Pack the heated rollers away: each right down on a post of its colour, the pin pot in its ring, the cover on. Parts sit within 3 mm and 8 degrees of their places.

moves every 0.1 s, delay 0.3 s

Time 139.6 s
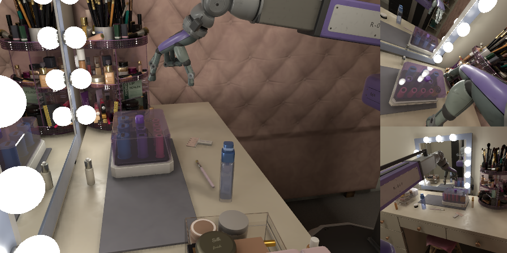C523 R487556451500600500407500536093t515490622i524604619m507605623r491532578l482532570e540509447

done
